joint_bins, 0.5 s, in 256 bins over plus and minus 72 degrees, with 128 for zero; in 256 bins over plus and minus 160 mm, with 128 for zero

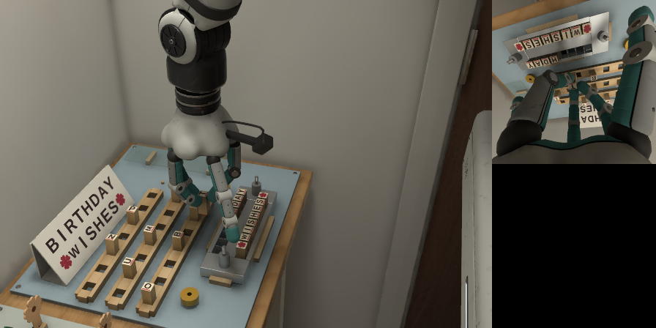R joints 21 38 115 0 27 -45, 498 -163 90, 0 0 -100, 91 42 0, 11, tips 0 -12 147, 103 -33 137, 7 11 146, -9 13 147, -102 -33 138. Torso joints 769. Base. Camera 234 445 597, 25 -78 -57, -95 -31 0

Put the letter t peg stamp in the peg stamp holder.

133 125 136 128 123 123 0 128 128 128 128 128 128 128 128 128 128 128 128 128 128 128 128 128 128 128
